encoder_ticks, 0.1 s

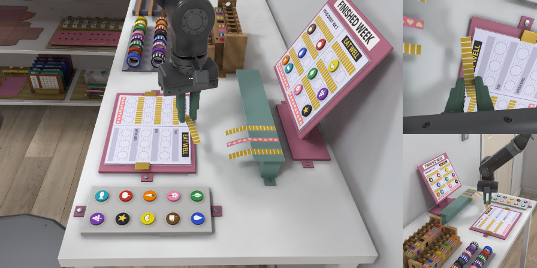R joints -4 48 84 0 48 85, 586 -25 81, 0 0 -100, -99 -17 0, 15. Torso joints 479. Camera 482 -629 564, 17 73 -66, 98 -18 5
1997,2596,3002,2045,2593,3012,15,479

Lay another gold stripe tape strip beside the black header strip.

1994,2605,3038,2045,2549,3123,10,479
